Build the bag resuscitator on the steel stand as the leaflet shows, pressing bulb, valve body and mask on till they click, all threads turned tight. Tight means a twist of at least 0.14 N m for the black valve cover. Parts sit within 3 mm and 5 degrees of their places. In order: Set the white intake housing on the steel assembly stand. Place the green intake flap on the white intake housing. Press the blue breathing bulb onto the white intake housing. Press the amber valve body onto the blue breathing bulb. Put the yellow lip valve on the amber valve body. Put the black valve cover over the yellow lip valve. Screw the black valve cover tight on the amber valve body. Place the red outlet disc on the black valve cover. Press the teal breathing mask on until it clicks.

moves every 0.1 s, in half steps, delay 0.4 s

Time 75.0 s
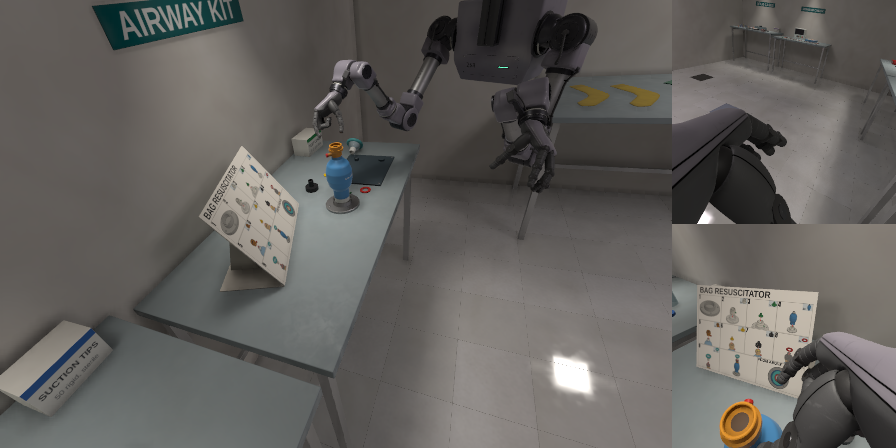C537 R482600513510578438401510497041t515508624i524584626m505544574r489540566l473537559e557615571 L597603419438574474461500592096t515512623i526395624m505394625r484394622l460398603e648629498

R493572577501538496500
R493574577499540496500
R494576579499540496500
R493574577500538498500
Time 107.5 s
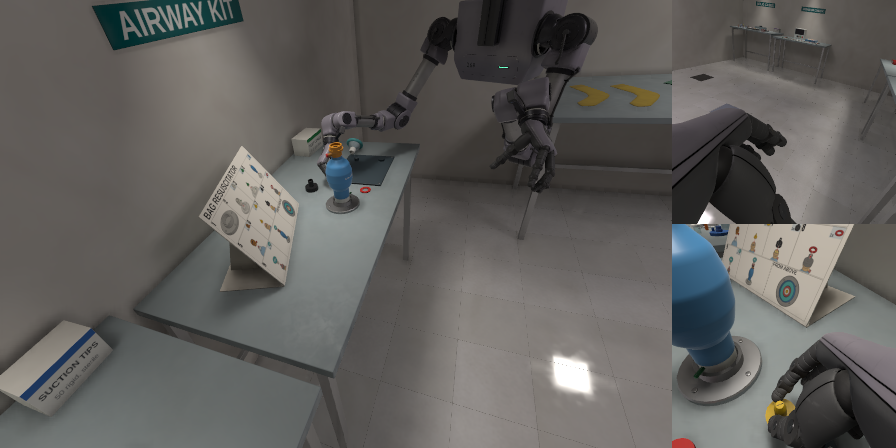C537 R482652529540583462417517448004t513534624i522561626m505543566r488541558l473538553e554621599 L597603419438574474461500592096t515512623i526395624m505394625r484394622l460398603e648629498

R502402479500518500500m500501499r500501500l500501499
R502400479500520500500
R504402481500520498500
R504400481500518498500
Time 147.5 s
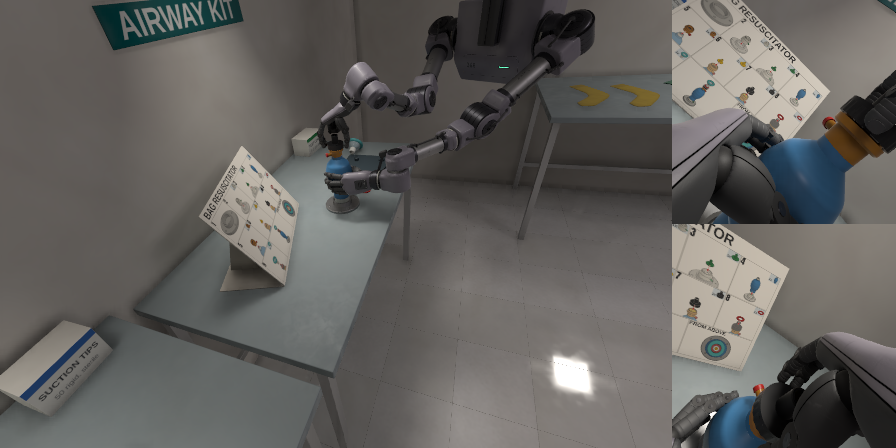C537 R487602496500600500402500522065t515507625i524586626m505586626r489540566l473538559e567593538 L488629495451516586587500549087t514506625i525405627m505404626r485405622l463410608e603597497

R500498502500392500500 Li501524501m498519499r498507501
R500498502500392498500 Li501524501m498519499r498507500
R500500502500390498500 Li501524501m498519499r498507500
R498498500500392498500 Li501524501m498519499r498507500
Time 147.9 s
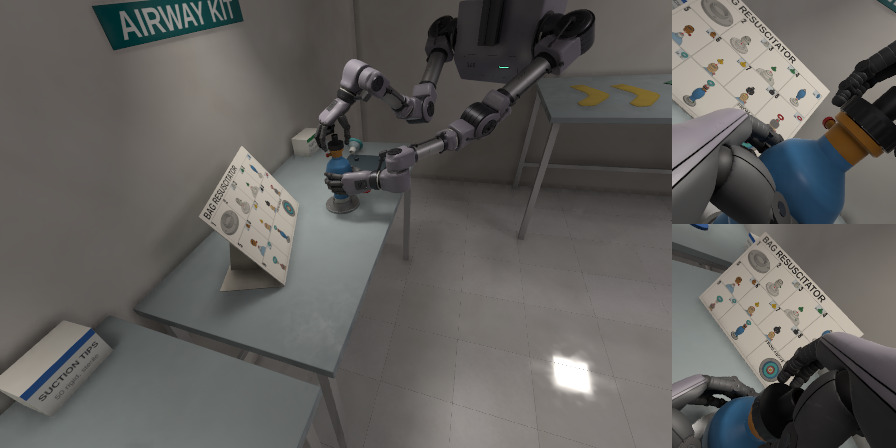C537 R487603496499600501417500445065t515507625i524586626m505586626r489540566l473538559e562599546 L488629495451516586587500549087t514506625i525405627m505404626r485405622l463410608e603597497

R500500502502392498500 Li501524501m498519499r498508501
R500500502502394498500 Li501524501m498519499r498508501
R498498502500404498500 Li501524501m498519499r498508501
R498498502500420498500 Li501524501m498519499r498507501
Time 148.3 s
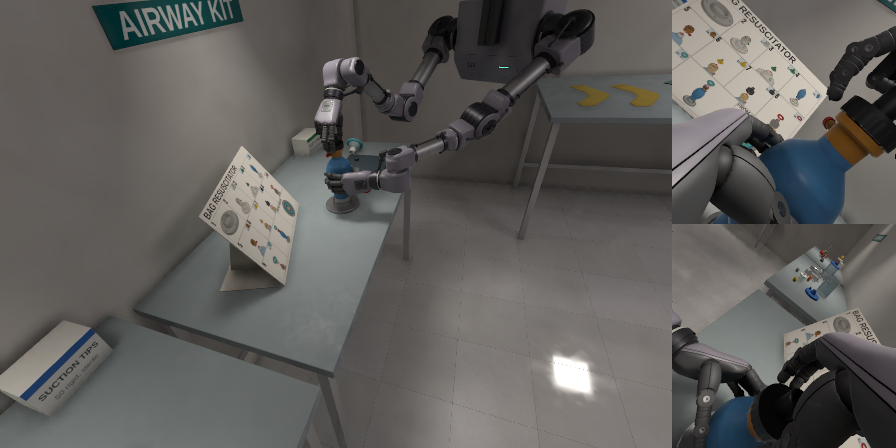C537 R487602496499600501472500404065t515507625i524586626m505586626r489540566l473538559e550597553 L488629495451516586587500549087t514506625i525405627m505404626r485405622l463410608e603597497

R500498502500454498500 Li501524501m498519499r498507501
Li501524501m498519499r498507501
R502502502502498500500 Lt503458501i501524501m498519498r498507500
Li501524501m498519498r498507500
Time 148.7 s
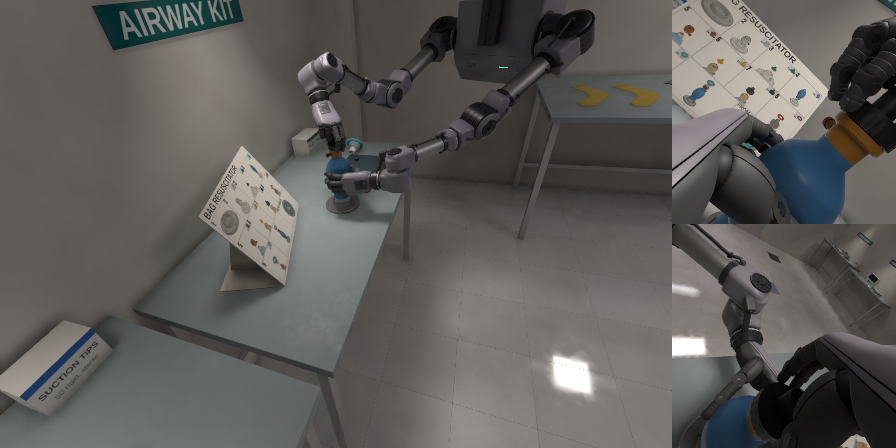C537 R487602496499600500553501415065t515507625i524586626m505586626r489540566l473538559e536576553 L488629494451516586587500549087t515506625i525405627m505404626r485405622l463410608e603597497

Li501524501m498519499r498507501
Rt500502500i500498500m500498500 Li501524501m498519499r498508501
Rt500504500i500496500m500495500 Li501524501m498519499r498508501
Rt500504500i500496500m500495500 Li501524501m498519499r498507501
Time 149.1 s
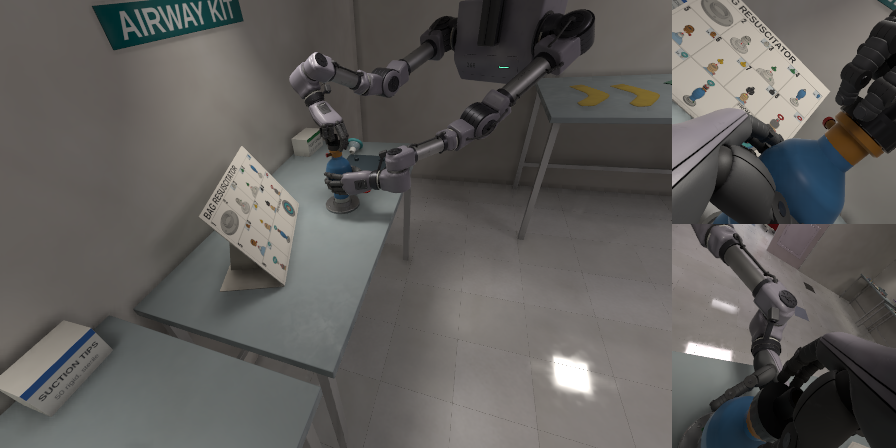C537 R487602496500600500564500423065t515507625i524586626m505586626r489540566l473538559e535573552 L488629495451516586587500549087t514506625i525405627m505404626r485405622l463410608e603597497

Rt500504500i500495500m500495500 Li501524501m498519499r498507501
Rt500504500i500495500m500494500 Li501524501m498519499r498507501
Rt500504500i500495500m500494500 Lt504458501i501524501m498519498r498506500
Rt500504500i500495500m500494500 Li501524501m498519498r498506500
Rt500499500i500495500m500499500 Li501524501m498519499r498506500
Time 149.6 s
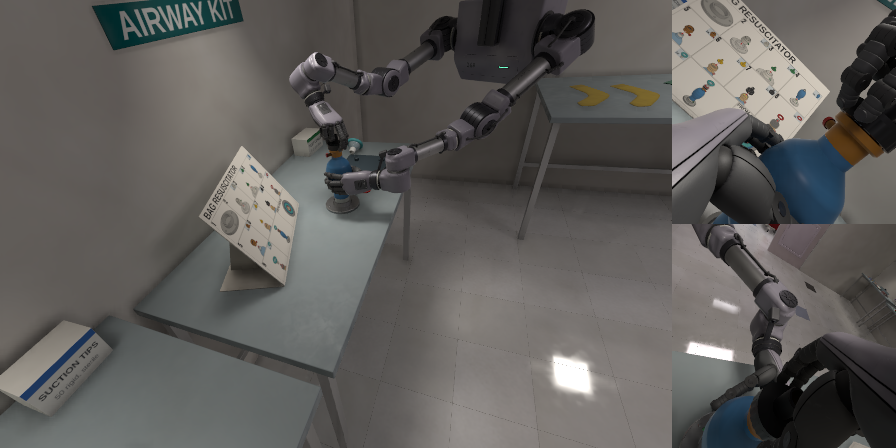C537 R487602496499600501564501423058t515510625i524583626m505582626r489540566l473538559e535572552 L488629495451516586587500549087t515506625i525405627m505404626r485405622l463410608e603597497

Rt500507500i500497500m500497499 Li501524501m498519499r498507501
Rt501517498i500493499m500492498r500500497l500500498 Li501524501m498519499r498508501
Rt502527495i499489498m500488496 Li501524501m498519499r498508501
Rt502527494i499488497m500488496r500500497l500500497 Li501524501m498519499r498507501
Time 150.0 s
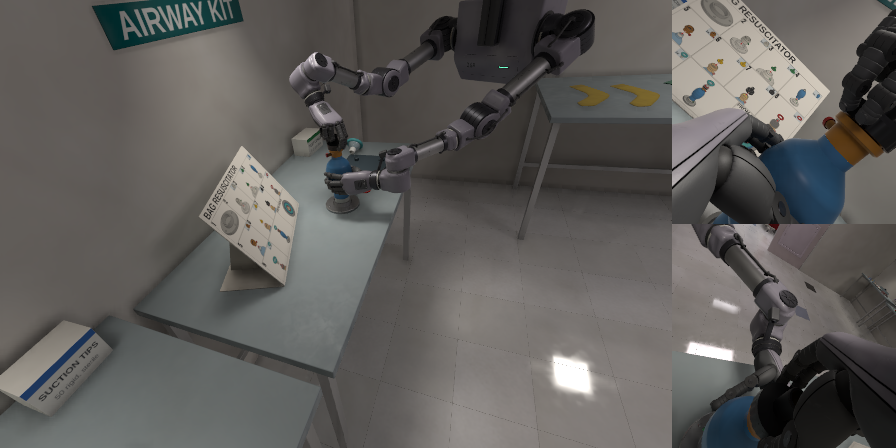C537 R487602496499600501564501423050t515512625i523577626m505576626r489540566l473538559e535572552 L488629495451516586587500549087t515506625i525405627m505404626r485405622l463410608e603597497

R498500500500508500500t502528494i499485497m500485496r500500497 Li501524501m498519499r498507501
R498500500500542500500r500500497l500500498 Li501524501m498519498r498507501
R500500500498576500500l500500498 Li501524501m498519498r498507500
R502500502498596500500r500500497l500500498 Li501524501m498519499r498506500
R502500502500606500500 Li501524501m498519499r498506500
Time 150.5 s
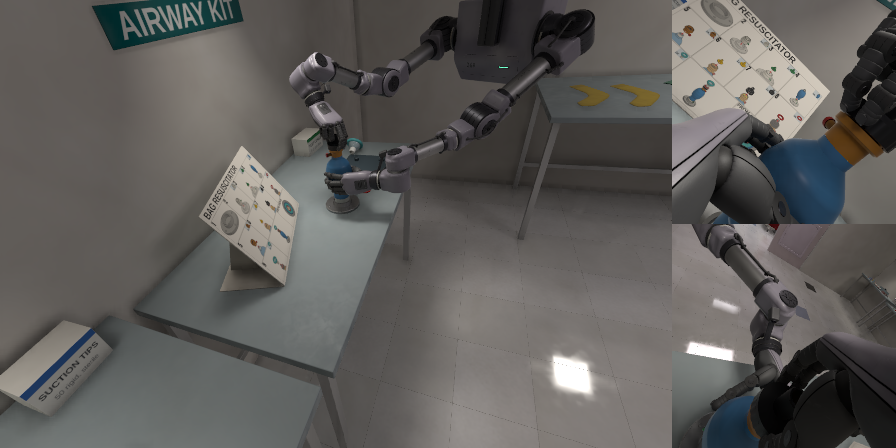C537 R487602496500600501563501423046t515515624i523577625m505576625r489540563l473538557e535572552 L488629494451516586587501549087t515506625i525405627m505404626r485405622l463410608e603597497

R502500500500610500500r500501497l500501498 Lt503458501i501524501m498519499r498508501
R502500500498612500500 Li501524501m498519499r498508501
R502500500500610500500 Li501524501m498519499r498508501
R500500498500612500500t503528494r500501499l500501498 Li501524501m498519498r498507501
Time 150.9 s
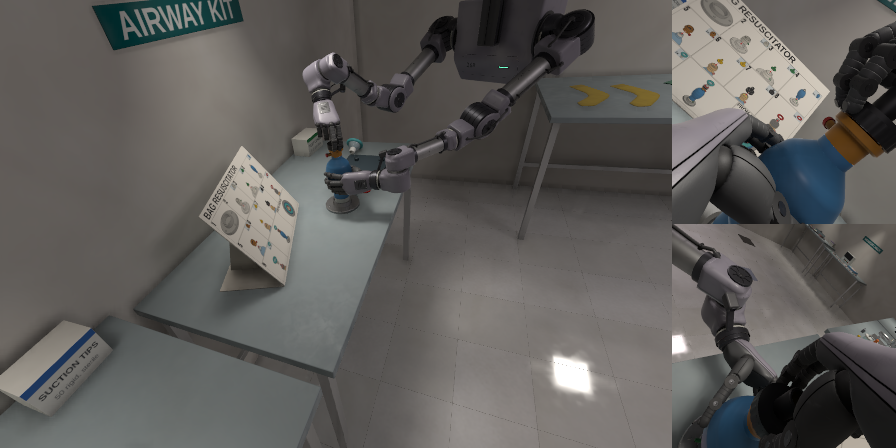C537 R487602496499600500512501401046t514515625i523576625m505575626r489540559l473538555e541588556 L488629495451516586587500549087t515506625i525405627m505404626r485405622l463410608e603597497

R502500498502612502500 Li501524501m498519498r498507501
R502500498502610502500 Li501524501m498519499r498507501
R502498498502610502500t504528494r500501499l500501499 Li501524501m498519499r498507501
R502498498502610502500 Li501524501m498519499r498507501
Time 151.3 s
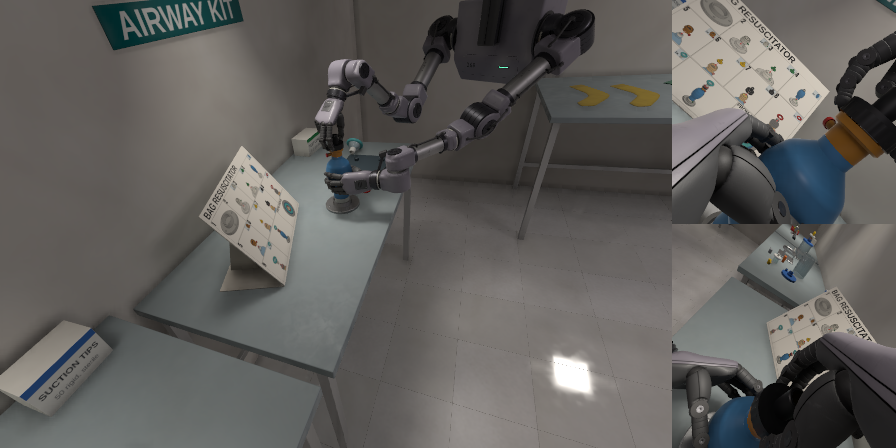C537 R487603497500600500435500424046t514515625i523576625m505575626r488541557l473539553e556599550 L488629495451516586587501549087t515506625i525405627m505404626r485405622l463410608e603597497

R502498498502610500500 Li501524501m498519498r498507500
R500498498500610500500 Li501524501m498519498r498506500
R500498500502580502500 Li501524501m498519498r498506500
R500498502502536502500 Li501524501m498519499r498507501
